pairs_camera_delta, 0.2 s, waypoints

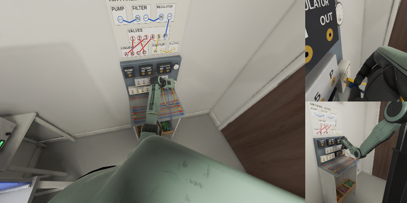R 124 -149 950, -9 9 99, 99 -11 10, 0, tips 23 42 129, 25 65 131, 8 54 75, -14 52 67. Base. Head -65 52. Camera 1625, 0 -62 -79

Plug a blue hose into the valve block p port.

position x=+0 y=+0 z=+0 grip=+1 thumb thumb_x=+2 thumb_y=+8 thumb_z=-4 index index_x=+2 index_y=-7 index_z=-4 middle middle_x=+0 middle_y=+0 middle_z=+0 ring ring_x=+0 ring_y=+0 ring_z=-1 | base forward=+0 left=+0 turn_left=+0.0 | head pan=+0.1 tilt=+0.0
